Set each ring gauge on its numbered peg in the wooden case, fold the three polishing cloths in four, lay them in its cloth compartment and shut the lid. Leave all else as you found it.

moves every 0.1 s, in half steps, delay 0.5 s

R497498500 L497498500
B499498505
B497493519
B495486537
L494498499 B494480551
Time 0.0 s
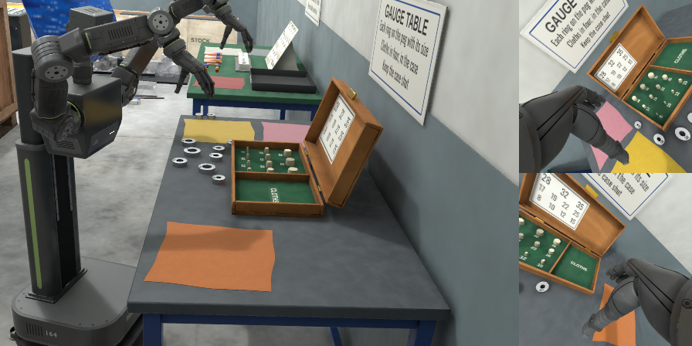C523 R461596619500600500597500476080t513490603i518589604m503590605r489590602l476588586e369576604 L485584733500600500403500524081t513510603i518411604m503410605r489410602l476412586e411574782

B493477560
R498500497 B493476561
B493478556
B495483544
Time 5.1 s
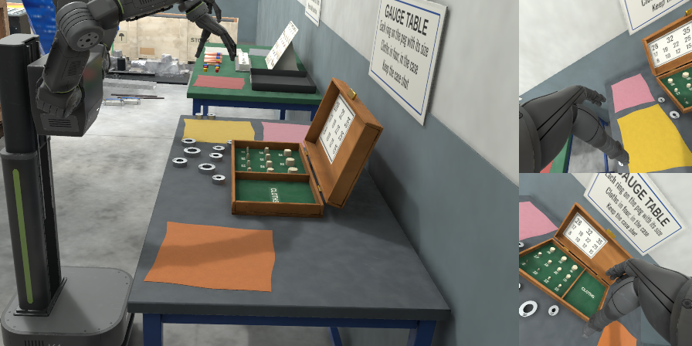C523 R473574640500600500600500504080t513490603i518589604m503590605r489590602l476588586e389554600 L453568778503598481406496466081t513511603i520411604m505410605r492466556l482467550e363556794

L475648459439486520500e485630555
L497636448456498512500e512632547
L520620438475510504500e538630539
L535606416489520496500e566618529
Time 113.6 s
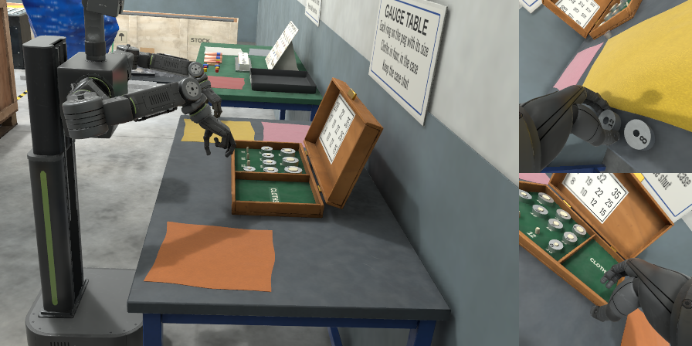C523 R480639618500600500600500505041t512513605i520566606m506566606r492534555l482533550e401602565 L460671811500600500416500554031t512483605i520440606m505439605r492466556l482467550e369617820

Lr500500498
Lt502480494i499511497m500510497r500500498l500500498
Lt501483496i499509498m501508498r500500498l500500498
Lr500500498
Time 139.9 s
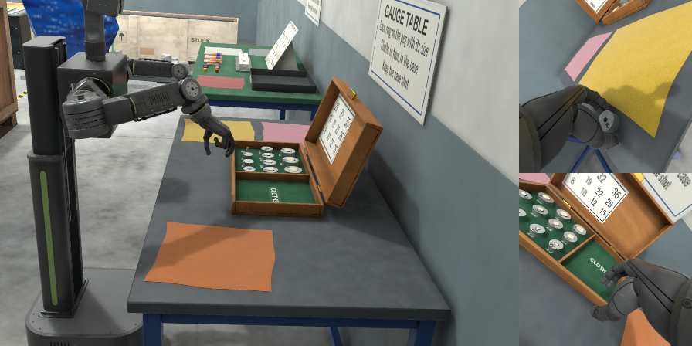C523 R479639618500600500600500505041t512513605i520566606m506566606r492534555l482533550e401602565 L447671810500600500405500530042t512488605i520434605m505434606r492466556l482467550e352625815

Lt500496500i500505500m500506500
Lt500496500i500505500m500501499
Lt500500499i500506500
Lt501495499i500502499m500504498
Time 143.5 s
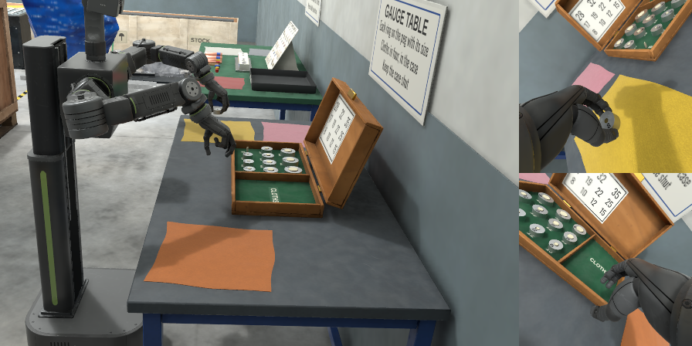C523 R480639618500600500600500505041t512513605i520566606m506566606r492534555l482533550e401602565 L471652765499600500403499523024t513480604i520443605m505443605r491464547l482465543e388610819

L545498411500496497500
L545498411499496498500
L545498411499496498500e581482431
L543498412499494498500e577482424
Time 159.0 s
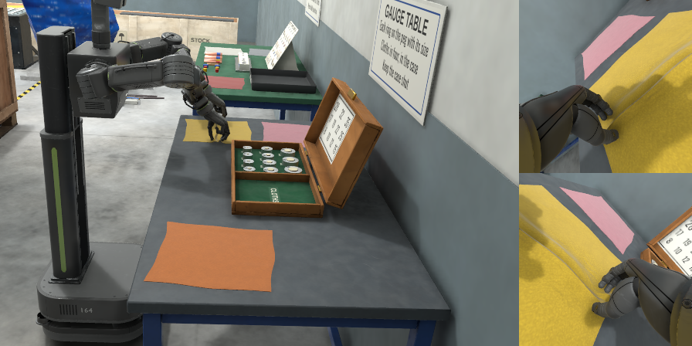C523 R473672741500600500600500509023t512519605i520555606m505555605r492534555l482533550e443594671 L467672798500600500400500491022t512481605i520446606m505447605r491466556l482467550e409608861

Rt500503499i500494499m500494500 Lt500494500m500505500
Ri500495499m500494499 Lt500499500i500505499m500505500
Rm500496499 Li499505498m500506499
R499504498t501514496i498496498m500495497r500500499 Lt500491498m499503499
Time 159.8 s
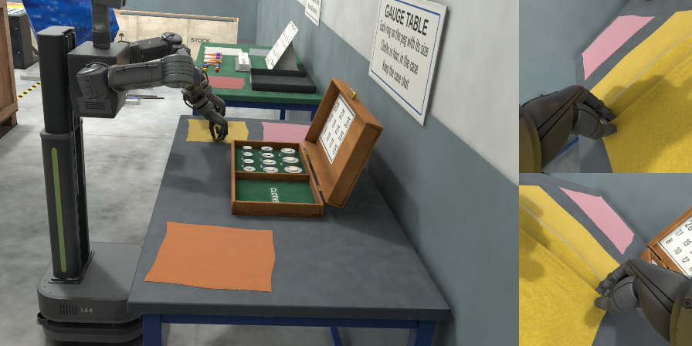C523 R473672741500600500600500509004t513526605i520541605m505544606r492534555l482533550e443594671 L468672798500600500400500491003t513473605i521459605m506457606r491466556l482467550e409608861

Ri495487494m497487493r500500498 L498504501t504469484i494514493m498513492r500500498
Rt504531485m496486492r500500498l500500498 Lr500500498l500500498
Rr500500498l500500498 Lr500500498l501500498
Rt504531485i495486493r500500498 L498506501r500500498
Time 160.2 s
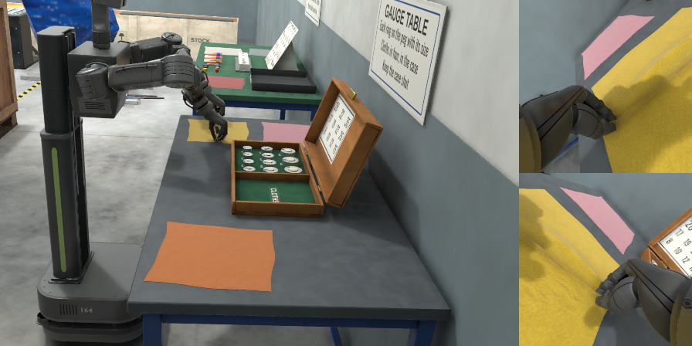C523 R472672741500600500600500509000t512530604i520540605m506543605r492534553l482533548e443594671 L467672798500600500400500491000t513470605i521460605m506459605r491466554l482467548e409608861

R499506496r499500498l500500498 Lr500500498l500499498
Rr499500498l500501498 Lr500500498l500500498
R500504497m497486492r500501498 Lr500499498l500500498
Lr500499498l500499499
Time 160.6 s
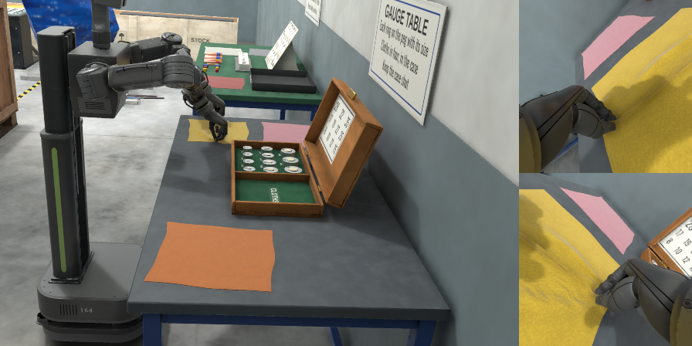C523 R473672741500600500600500509000t512530604i520540605m506543605r492534551l483533546e443594671 L467672798500600500400500491000t513469605i520460605m505460604r492466551l482466546e409608861

Rr500501499l500501499
Rr500501499 L498504501r500499499
hold
Rr499501499 Lr500499499
L498506501
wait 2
L498504501
R499506496
hold
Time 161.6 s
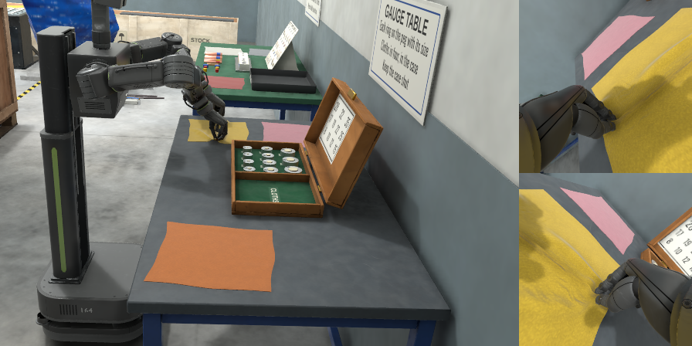C523 R473672741500600500600500509000t512531605i520540605m506543605r491536547l482535542e443594671 L467672798500600500400500491000t513469604i520460605m505460604r492464547l482465543e409608861

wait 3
R500498497 L500498500
R500488497 L500488500
R503470498 L502468499
R503452498 L503448498
R504440499 L506436498
R510436500 L512434499
R518438501 L523436500500502500500
R526440500 L533440500
R531442501500502500500 L538442500500504500500e510474490
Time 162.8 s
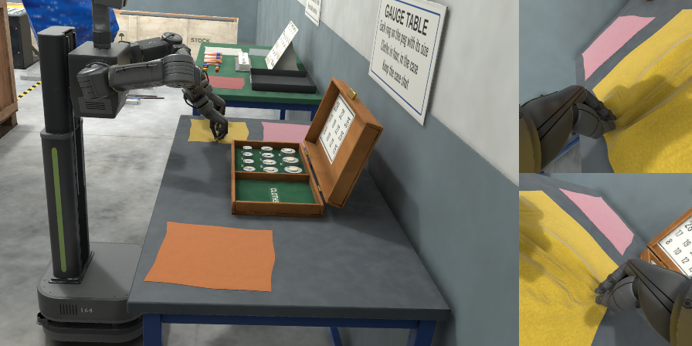C523 R473670741500600500600500509000t512531605i520540605m506542605r491536547l482535542e443593670 L468670798500600500400500491000t513469604i520460605m505460604r492464547l482465543e409608861

R533444500 L538444500e513470484
R536444500499504498500 L540444502500504500500
R536444500 L541446501
R536444500500504500500 L541444501
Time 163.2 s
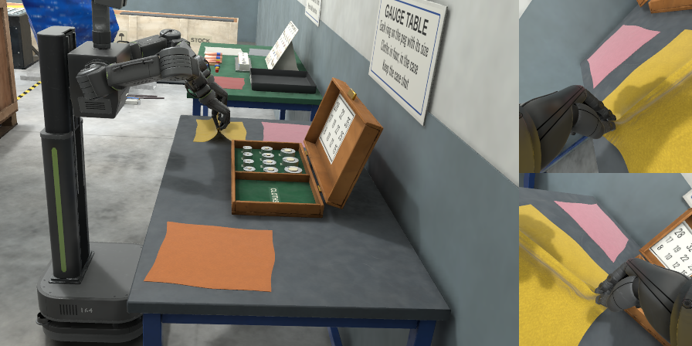C523 R475659741500600500600500509000t512531605i520540605m506543605r491536547l482535542e440588669 L470659798500600500400500491000t513469604i520460605m505460604r492464547l482465543e408604861

R536444500 L541446501502502499500
R536446500 L538446500502504499500
R533450500500502497500 L536450500
R524460499 L528460500
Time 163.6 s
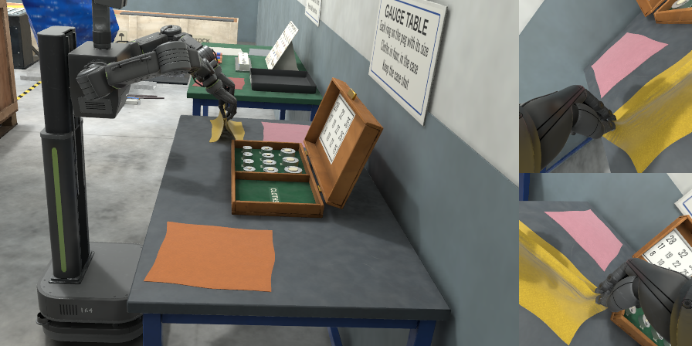C523 R481649742500600500600500508000t512531605i520540605m506543605r491536547l482535542e439584669 L477649798499600500400499493000t513469604i520460605m505460604r492464547l482465543e410599859

R516472498499502498500 L518470501499502498500t504470485
R507484499500502500500 L510484500
hold
R499496498
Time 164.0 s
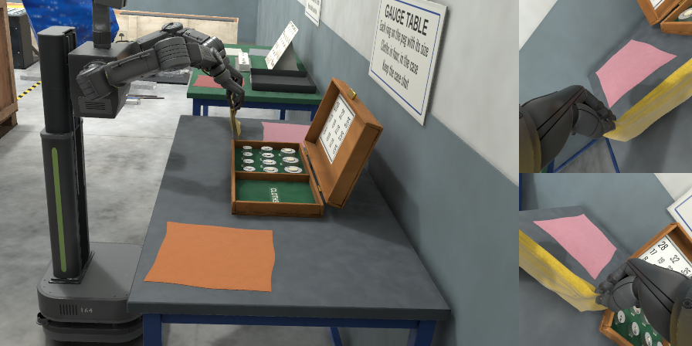C523 R488640742499600500600501506000t512531605i520540605m506543605r491536547l482535542e438581670 L485640799499600500400499495000t513469604i520460605m505460604r492464547l482465543e413595856

hold
hold
hold
hold
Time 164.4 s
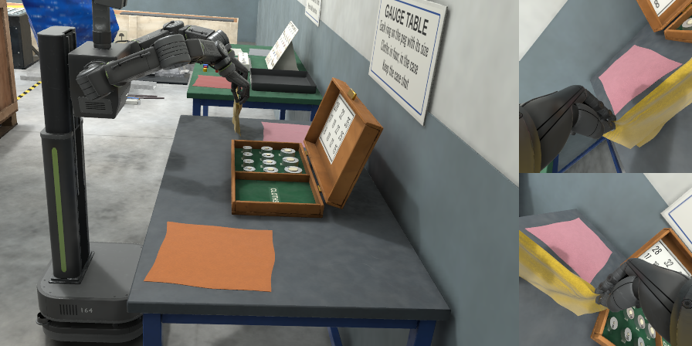C523 R492634742500600499600500505000t512531605i520540605m506543605r491536547l482535542e438579672 L489634799500600500400500496000t513468604i520460605m505460604r492464547l482465543e414593854

hold
hold
hold
hold
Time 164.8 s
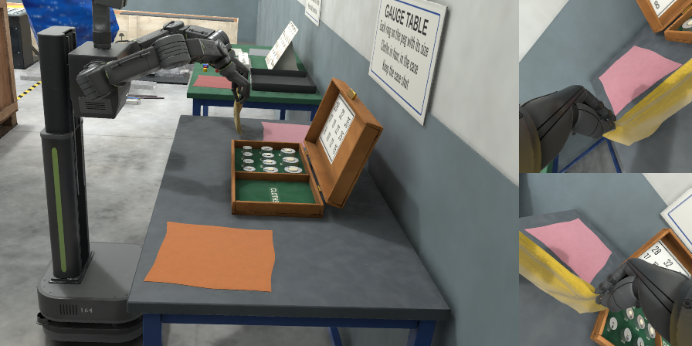C523 R492634742500600500600500505000t512531605i520540605m506543605r491536547l482535542e438579672 L489634799500600500400500496000t513468604i520460605m505460604r492464547l482465543e414594854

hold
hold
hold
hold
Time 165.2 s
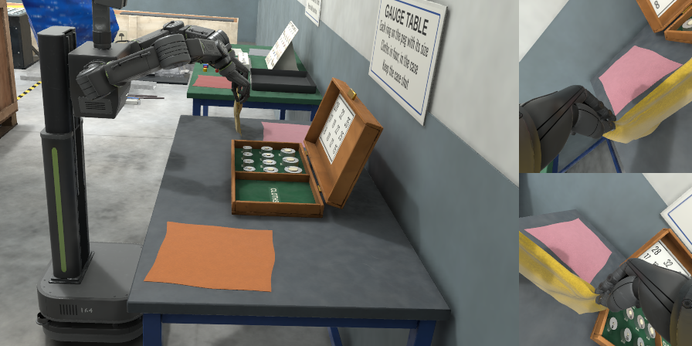C523 R492634742500600500600500505000t512531605i520540605m506543605r491536547l482535542e438579672 L489634799500600500400500496000t513468604i520460605m505460604r492464547l482465543e414594854

hold
hold
hold
hold
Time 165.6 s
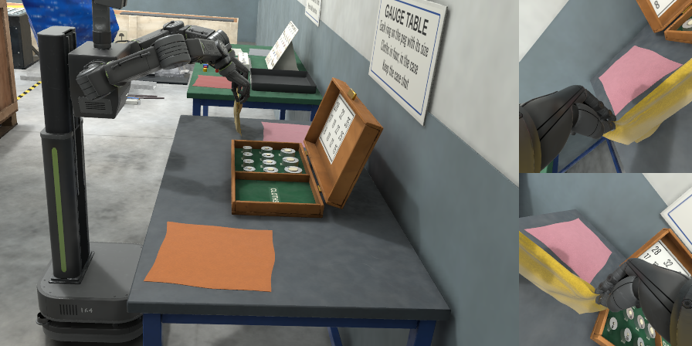C523 R492634742500600500600500505000t512531605i520540605m506543605r491536547l482535542e438579672 L489634799500600500400500496000t513468604i520460605m505460604r492464547l482465543e414594854

hold
hold
hold
hold
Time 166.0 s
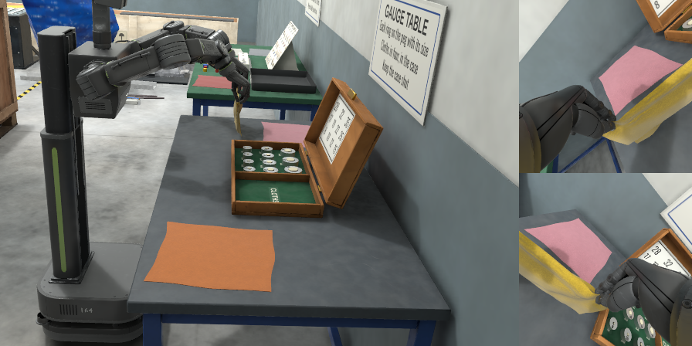C523 R492634742500600500600500505000t512531605i520540605m506543605r491536547l482535542e438579672 L489634799500600500400500496000t513468604i520460605m505460604r492464547l482465543e414594854

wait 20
R498502497500504500500 L502500496500502500500
R497504492500510500500e498492507 L511502494502506499500
R497510487500518500500e496482514 L524506489502514499500
R496514482502528499500e492474519 L535508483500520500500
R494520479502534499500e491472525 L544512478500524500500
R488526479502536499500e491472527 L547514476502528499500
R478530485499528496500e494480525 L544520478500530497500
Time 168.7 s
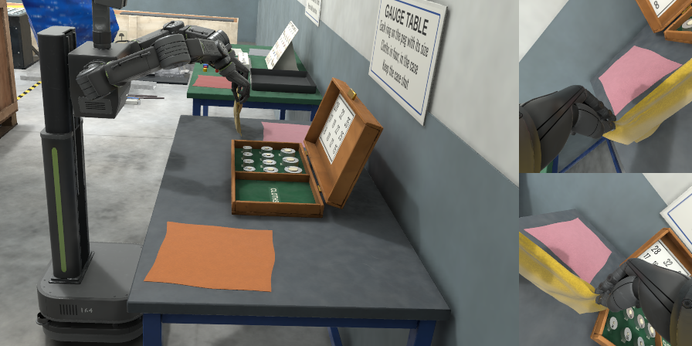C523 R492634742500600500600500502000t512531605i520540605m506543605r491536547l482535542e437579672 L490634798500600500400500497000t513468604i520460605m505460604r492464547l482465543e415594854

R471532492498520494500e499490521 L534526481500530497500
R463534501497512492500e502498519 L510534490498522494500
R461536505497506492500e504502518 L486538498497512490500
R458536508497502492500 L467540506497504490500
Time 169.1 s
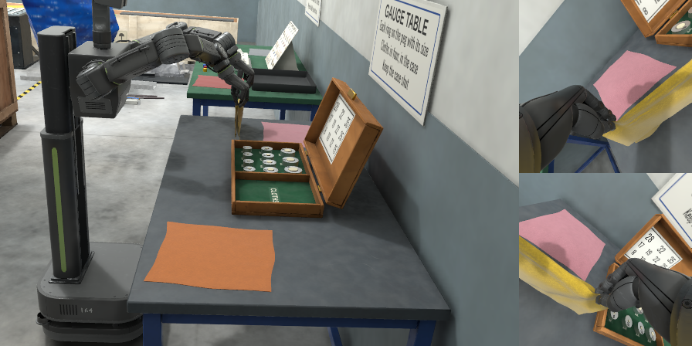C523 R491637740500600501599500487000t512531604i520540605m506543605r491536547l482535542e436575674 L496636796499600500400499509000t513468604i520460605m505460604r492464547l482465543e418594851

R456536509497500492500 L458538508497502490500
R456536509499500493500 L455538510498500491500e468518533
R458536508499500493500 L455540510498500491500e468516530
R458536508498500491500 L455540510498500491500
